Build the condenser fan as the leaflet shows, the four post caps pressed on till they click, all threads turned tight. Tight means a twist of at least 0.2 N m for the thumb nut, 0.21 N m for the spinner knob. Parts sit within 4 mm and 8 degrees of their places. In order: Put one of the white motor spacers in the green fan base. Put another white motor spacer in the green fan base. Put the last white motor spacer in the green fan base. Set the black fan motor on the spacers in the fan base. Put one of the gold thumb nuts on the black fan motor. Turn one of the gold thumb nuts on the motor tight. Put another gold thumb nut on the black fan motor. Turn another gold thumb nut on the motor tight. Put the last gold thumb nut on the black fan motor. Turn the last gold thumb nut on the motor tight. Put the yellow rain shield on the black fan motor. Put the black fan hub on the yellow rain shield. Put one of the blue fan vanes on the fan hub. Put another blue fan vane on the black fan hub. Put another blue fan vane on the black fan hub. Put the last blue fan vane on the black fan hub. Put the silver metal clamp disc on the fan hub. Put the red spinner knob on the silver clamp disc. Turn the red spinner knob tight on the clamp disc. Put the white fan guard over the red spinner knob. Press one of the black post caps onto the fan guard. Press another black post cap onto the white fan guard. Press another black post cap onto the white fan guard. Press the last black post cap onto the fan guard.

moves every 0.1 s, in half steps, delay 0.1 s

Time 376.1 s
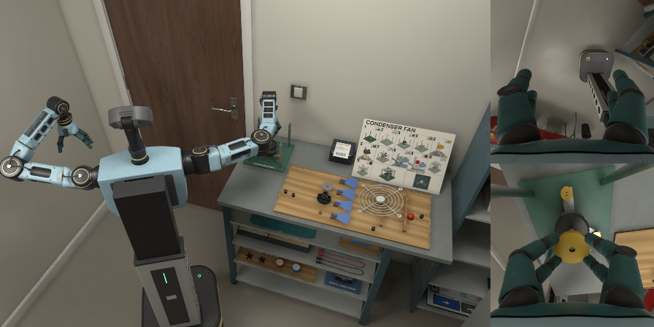C543 R520824653501600500589499454033t520475630i519525631m481524631r481476630e506777578 L295784593500600500599500517112t519566631i519434631m481434631r481566631e259764534

R499508497
hold
R499500497500500500500
hold
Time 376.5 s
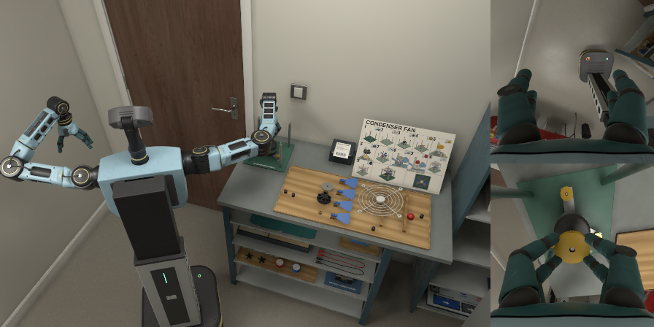C543 R520826653501600500588499453033t520475630i519525631m481524631r481476630e506777577 L295784593500600500599500517112t519566631i519434631m481434631r481566631e259764534

hold
hold
hold
R500498496
hold
R498498495
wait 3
R498508495
R498520495
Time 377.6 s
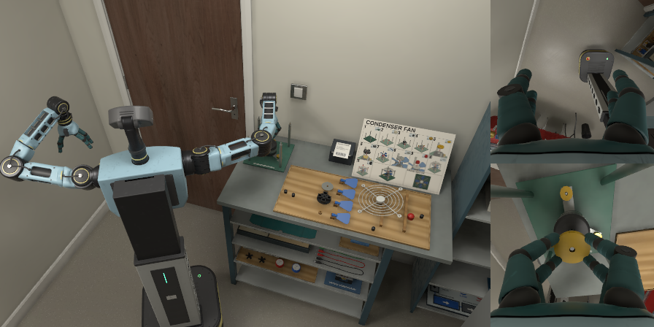C543 R520826653501600500588499453033t520475630i519525631m481524631r481476630e506777577 L295784593500600500599500517112t519566631i519434631m481434631r481566631e259764534

R498534495
R498542495
R498548495
R499560497
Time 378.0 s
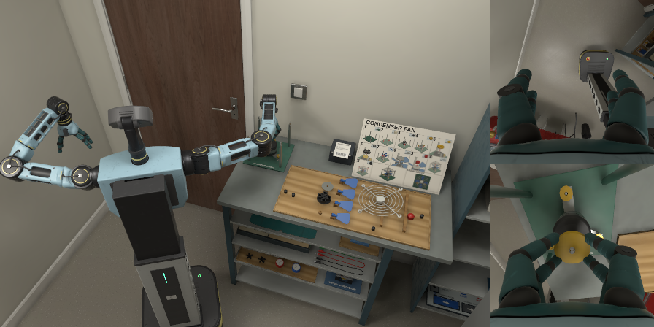C543 R520828653501600502588500453033t520476630i519525630m481524631r481477630e506778577 L294785592500600500599500517112t519566631i519434631m481434631r481566631e259764534

R499550497
R498524495t499517495i500472489m500472488r500527489
R496508494t500506498i500490497m500490497r500510497
Rt500499500i500501500m500501500r500499500
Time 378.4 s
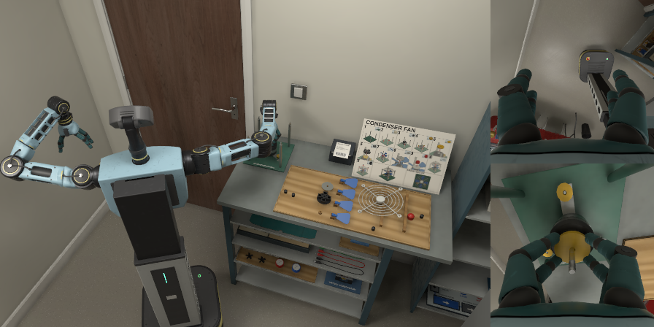C543 R520837653501600501588499453034t520475630i519525630m481524631r481476630e506779577 L295784593500600500599500517112t519566631i519434631m481434631r481566631e259764534

Rt500497500i500503500m500503500r500497500
Rt500495500i500505500m500505500r500495500
Rt499493501i500506500m500507500r500492500
Rt499493501i500506500
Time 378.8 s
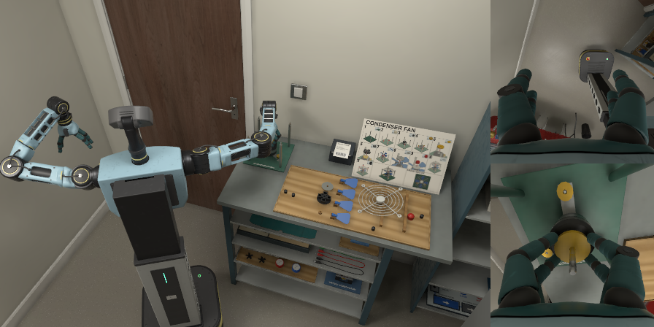C543 R520837652501600500588499453042t520471630i519529631m481528631r481473630e507779576 L295784593500600500599500517112t519566631i519434631m481434631r481566631e259764534

Rt499497501i500503500m500504500
hold
hold
hold
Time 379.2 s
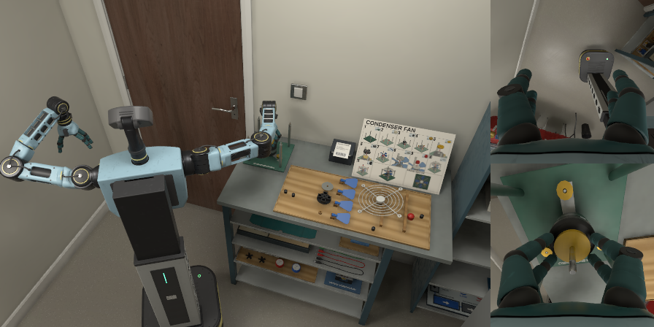C543 R520837652501600500588499453050t519467631i519533631m481533631r481467631e506779577 L295784593500600500599500517112t519566631i519434631m481434631r481566631e259764534

Rr500500501
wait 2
R501478498
R502454496500502500500
R505422489500508500500
R510398480500516500500t500505500i500495501m500495500r500505500
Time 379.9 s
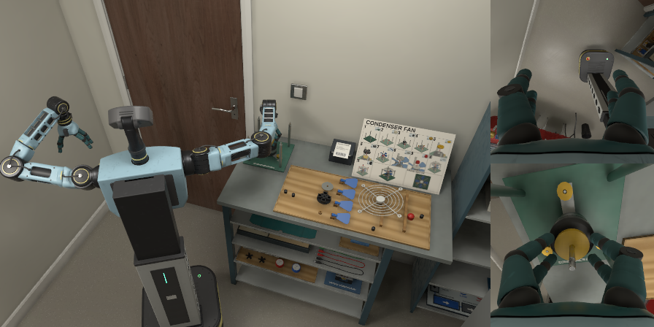C543 R520833652501600500588499453050t519467631i519533631m481533631r481467631e507778576 L295784593500600500599500517112t519566631i519434631m481434631r481566631e259764534

R520386463500524500500
R534386443500532500500t500505500r500505500
R547404422499538502500t500505500i500495500m500495500r500505500
R556426406499544502500t500501500i500499500m500498500r500502500
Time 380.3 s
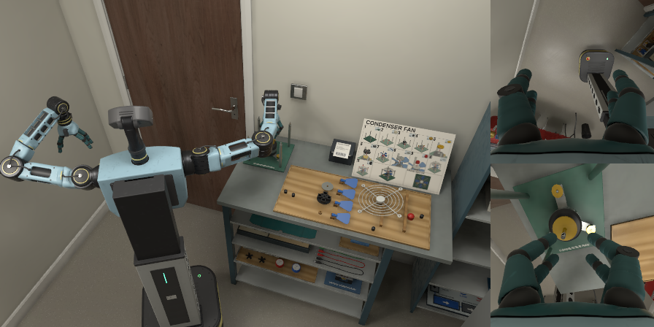C543 R524815646501600501581500441041t519472631i519529631m481529631r481471631e509774571 L295785593500600500599500517112t519566631i519434631m481434631r481566631e259764534

R563454394497546501500t500506499i500489498m500490498r500511498
R568474387498548499500t500502500i500497500m500497500r500503500
R569494383497550501500t500507498i500489497m500490497r500511497e511488409
R570506386500552500500t500499501i500502501m500502501r500498501
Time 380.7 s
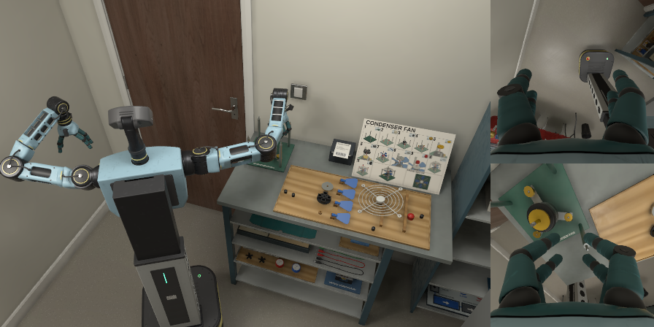C543 R535808629501600500563500422030t519476631i519522631m481523630r481478631e512771556 L295784593500600500599500517112t519566631i519434631m481434631r481566631e259764534

R568516387499554502500m500502501
R567524389500554500500t500497501i500505501r500495501
R565530388500554500500
R567532389500554500500e490498429
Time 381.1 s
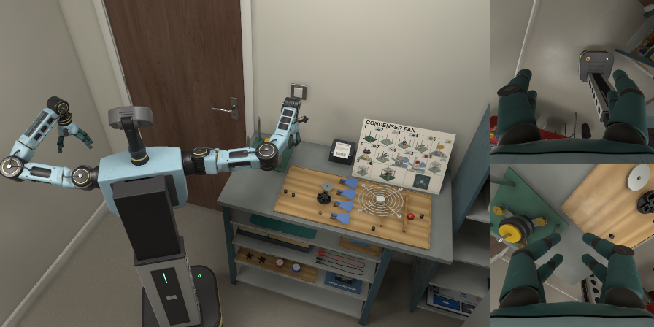C543 R546811611500600500536500407032t519476631i519524631m481524631r481476631e511769542 L295784593500600500599500517112t519566631i519434631m481434631r481566631e259764534

R566536391500552500500e489502437
R566540391500552500500e490502446
R564548392498550499500e489502452
R563556394498550499500e491510459
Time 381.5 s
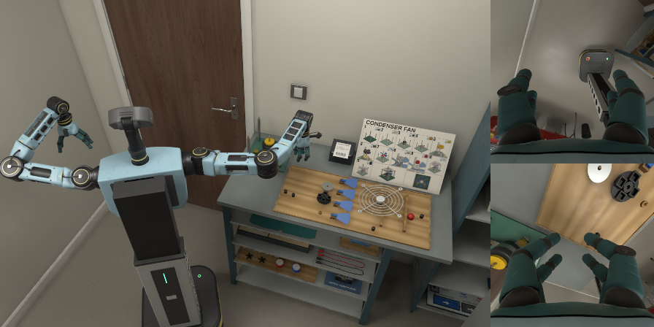C543 R557817594500600501507501400033t519476631i519525631m481524631r481475631e510769533 L295784593500600500599500517112t519566631i519434631m481434631r481566631e259764534

R561566398500548500500
R557576402500544500500
R550590415500540500500
R541598430499534497500
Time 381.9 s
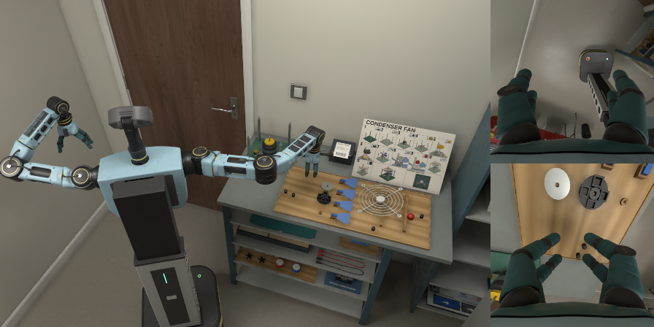C543 R568829577499600501480500402033t519476631i519525631m481524631r481475631e509772528 L295784593500600500599500517112t519566631i519434631m481434631r481566631e259764534

R527590455499528497500
R512574475499520497500
R505546489
hold
